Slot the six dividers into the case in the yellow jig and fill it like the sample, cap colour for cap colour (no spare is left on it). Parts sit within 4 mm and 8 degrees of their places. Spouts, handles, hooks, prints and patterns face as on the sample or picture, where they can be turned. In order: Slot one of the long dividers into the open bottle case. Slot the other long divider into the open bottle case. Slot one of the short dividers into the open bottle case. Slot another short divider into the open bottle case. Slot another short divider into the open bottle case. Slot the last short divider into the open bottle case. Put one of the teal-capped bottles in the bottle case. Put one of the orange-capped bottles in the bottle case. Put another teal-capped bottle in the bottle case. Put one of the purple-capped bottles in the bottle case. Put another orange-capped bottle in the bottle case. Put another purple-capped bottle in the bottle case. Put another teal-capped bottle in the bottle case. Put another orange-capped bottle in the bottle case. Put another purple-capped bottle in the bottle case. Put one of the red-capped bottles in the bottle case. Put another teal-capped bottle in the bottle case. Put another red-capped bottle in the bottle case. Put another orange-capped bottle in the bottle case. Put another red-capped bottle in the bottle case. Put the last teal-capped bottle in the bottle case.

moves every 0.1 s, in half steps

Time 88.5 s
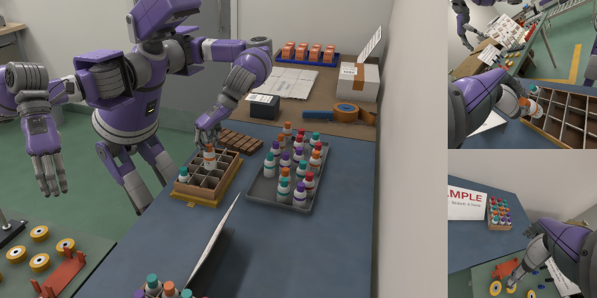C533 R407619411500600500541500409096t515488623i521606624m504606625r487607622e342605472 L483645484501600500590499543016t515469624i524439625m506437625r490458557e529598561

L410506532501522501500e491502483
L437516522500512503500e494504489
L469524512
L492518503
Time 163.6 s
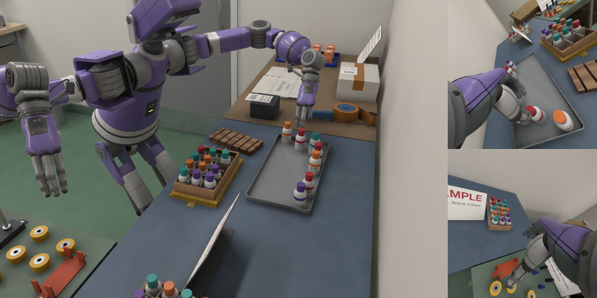C533 R407619411500600500541500409096t515488623i521606624m504606625r487607622e342606471 L568656541500600500527501596038t515480625i524427625m506427626r490459566e534598621

L506520503
hold
L500500500
hold
L501502499t500496500i500502500m500503500
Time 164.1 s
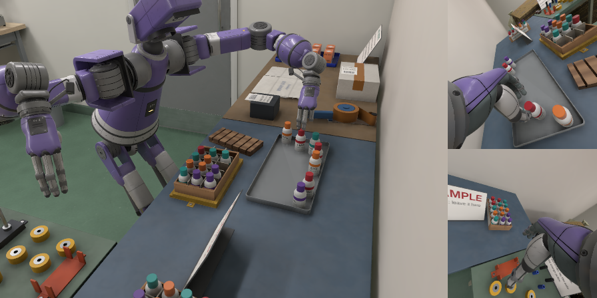C533 R407619411500600500541500409096t515488623i521606624m504606625r487607622e342606471 L569659541500600500527500596038t515480625i524427625m506427626r490459566e535599621

L499512499t500493500i500505500m500506500
L499522499
L500528500t500494500i500505500m500506500
L500526500t500494500i500505500m500506500
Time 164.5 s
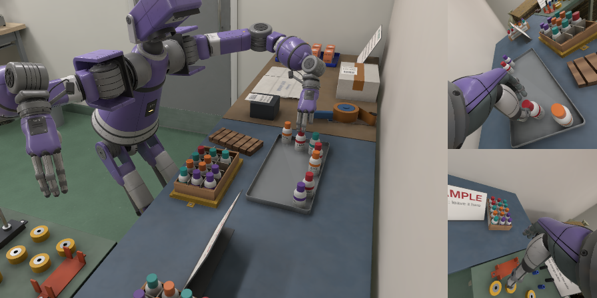C533 R407619411500600500541500409096t515488623i521606624m504606625r487607622e342606471 L569662541500600500527500596025t515473625i524432625m506433626r490459566e535600620

L500522500i500505500m500506500
L500514500t500495500i500505500m500506500
L500510500t500500499i500505500m500500499
Lt500496499i500501500m500502499
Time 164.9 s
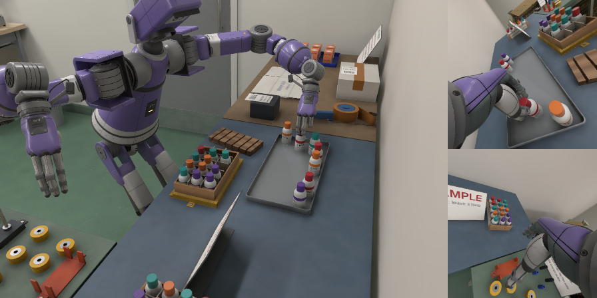C533 R407619411500600500541500409096t515488623i521606624m504606625r487607622e342606471 L569666541500600500527500596019t515471625i524437626m506437626r490459566e535602620

Lt501490497i499502499m500504498r500500499
L500500500t502485496i499504498m500507498r500500497
L500488500t501487497m500506498e499488501
L497472500r500500497e500482500
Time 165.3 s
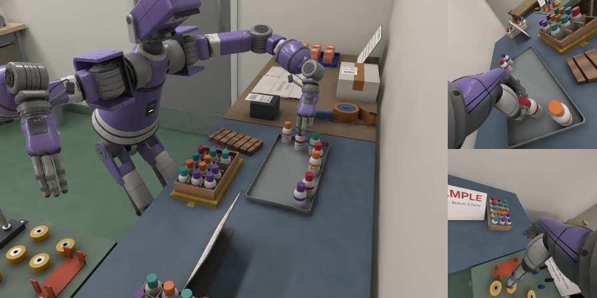C533 R407620411500600500541500409096t515488623i521606624m504606625r487607622e342606471 L569665541500600500527500596017t515469624i524437625m506437626r490459564e535601620

L480448495t501489497r500500497e494474511
L459438491500502500500e492474520
L429448484500512500500r500500497e489478520
L409468481500522500500e493482513
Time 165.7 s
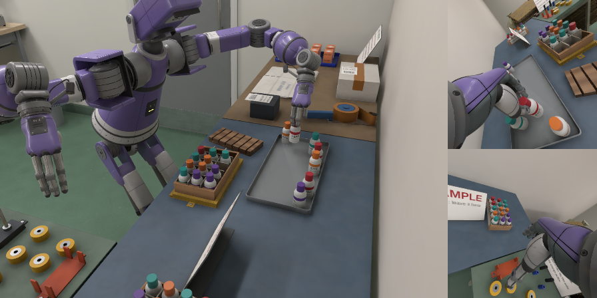C533 R407619411500600500541500409096t515488623i521606624m504606625r487607622e342606471 L563655539500600500528500596017t515469625i524437625m506437626r490459561e533596623

L402480477500530500500t501488496i499506498m500507497r500499497
L402484477500534503500t501486496m500508497
L402490477500538503500t501485496i499507498m500509497r500499498
L404490478500538500500r500499498
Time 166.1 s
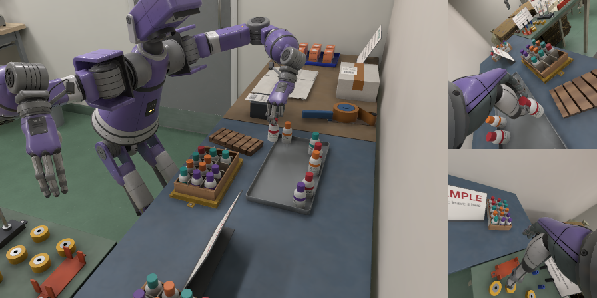C533 R407619411500600500541500409096t515488623i521606624m504606625r487607622e342606471 L540651534500600500552500585017t515469624i524437625m507437626r490458558e533594623

L406490478500538500500e505484474
L404488478501538501500t501485495r499499499
L404488478500538503500
L402488477499538501500
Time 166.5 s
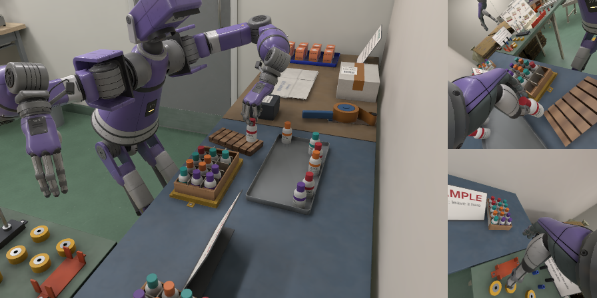C533 R406620411500600500541500409096t515488623i521606624m504606625r487607622e342606471 L520649530500600500573500568016t515469625i524437625m507437626r489457556e535592616

L402490477500538500500e508486449
L402488477500538500500e506482442
L402488477501538501500e505482435
L404490478500534503500e502486432
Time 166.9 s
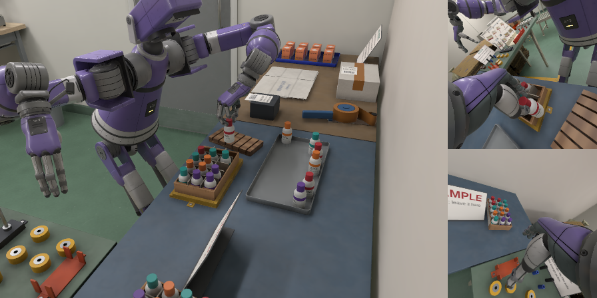C533 R406619411500600500541500409096t515488623i521606624m504606625r487607622e342606471 L502646526501600500588499548016t515469624i524437625m507437626r489457556e536588604

L404498478500526503500e499486432
L413504480499514501500
L442514485500506500500
L472522495
